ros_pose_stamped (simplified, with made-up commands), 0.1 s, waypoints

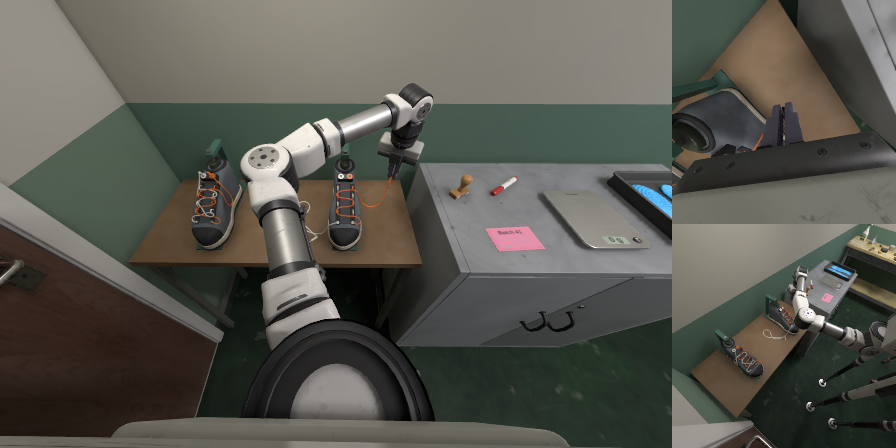R 814 -168 161, 14 0 -99, -42 -90 -6, 5. Base. Camera 246 1 602, 63 1 -77, 1 -100 0
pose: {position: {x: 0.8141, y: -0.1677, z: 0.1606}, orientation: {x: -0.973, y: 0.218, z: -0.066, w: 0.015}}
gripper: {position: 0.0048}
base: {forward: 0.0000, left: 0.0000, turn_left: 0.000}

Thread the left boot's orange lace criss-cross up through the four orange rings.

pose: {position: {x: 0.8217, y: -0.1598, z: 0.0989}, orientation: {x: -0.986, y: 0.160, z: -0.052, w: 0.009}}
gripper: {position: 0.0000}
base: {forward: 0.0001, left: 0.0005, turn_left: 0.000}
